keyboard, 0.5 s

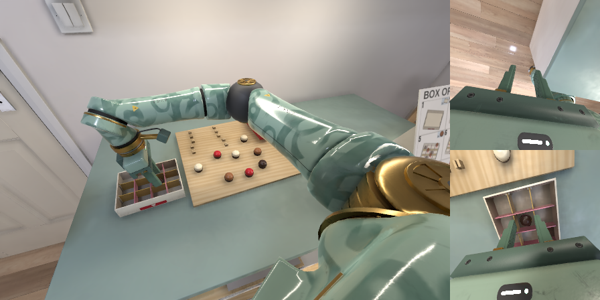R -199 393 326, 18 98 8, 36 0 -93, 38. L -443 340 60, 0 100 0, 94 -1 34, 38. Base. Head -46 42. Camera 1239, 0 67 75, 100 0 0

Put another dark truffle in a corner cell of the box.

R> d17 r25 w21 k1 q1 j1 L> a36 f5 s38
